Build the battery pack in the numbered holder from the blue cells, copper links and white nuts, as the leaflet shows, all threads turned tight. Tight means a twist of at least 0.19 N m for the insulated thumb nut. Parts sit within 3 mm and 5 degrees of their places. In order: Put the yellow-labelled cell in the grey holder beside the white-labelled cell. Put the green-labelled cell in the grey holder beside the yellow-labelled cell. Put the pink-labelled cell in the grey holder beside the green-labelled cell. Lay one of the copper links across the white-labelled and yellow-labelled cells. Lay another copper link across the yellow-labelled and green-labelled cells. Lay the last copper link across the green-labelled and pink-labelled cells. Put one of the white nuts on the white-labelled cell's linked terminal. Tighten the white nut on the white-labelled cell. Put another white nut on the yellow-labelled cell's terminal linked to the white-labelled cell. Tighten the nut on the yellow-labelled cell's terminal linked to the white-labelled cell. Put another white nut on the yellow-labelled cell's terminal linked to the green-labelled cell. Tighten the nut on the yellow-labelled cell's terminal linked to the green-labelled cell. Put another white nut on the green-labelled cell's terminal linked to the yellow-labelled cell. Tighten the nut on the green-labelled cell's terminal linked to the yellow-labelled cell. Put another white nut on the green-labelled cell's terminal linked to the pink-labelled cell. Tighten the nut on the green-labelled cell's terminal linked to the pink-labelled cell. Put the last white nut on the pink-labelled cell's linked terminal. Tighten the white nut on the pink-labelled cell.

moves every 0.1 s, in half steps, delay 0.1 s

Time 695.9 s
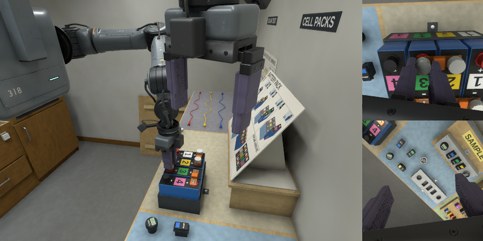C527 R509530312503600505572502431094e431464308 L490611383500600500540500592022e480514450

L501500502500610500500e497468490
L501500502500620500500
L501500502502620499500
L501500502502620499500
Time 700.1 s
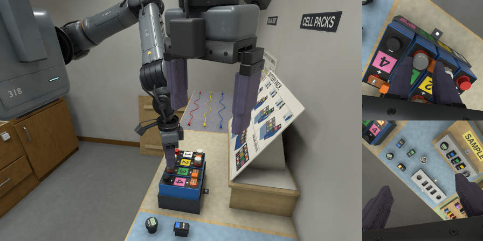C527 R509530312503600505572502431094e431465308 L490605385500600500482500598032e473486439

L507486589500460500500e512506601
L508506596500456500500e519542620
L508522599500454500500e515558621
L508526599500456500500e503548606
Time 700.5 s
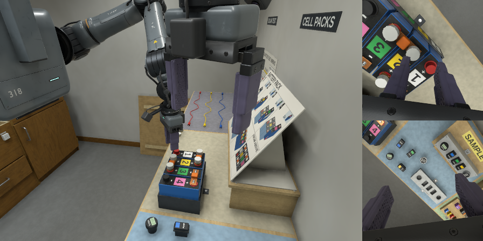C527 R509530312503600506572502431094e431465308 L491602402500600500455500590038e475487460

L508530599501456502500e494552602
L509534598500456500500e487560602
L506536597500456500500e480556593
L507534595500458500500e472552587
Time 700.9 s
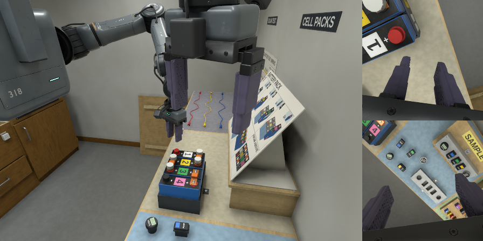C527 R509530312503600506572502431094e431465308 L493608424500600500428500569038e473499483

L508534596500458500500e463552588
L509534598500456500500e458554582
L509534598502456499500e455546575
L508536596502458499500e456532561
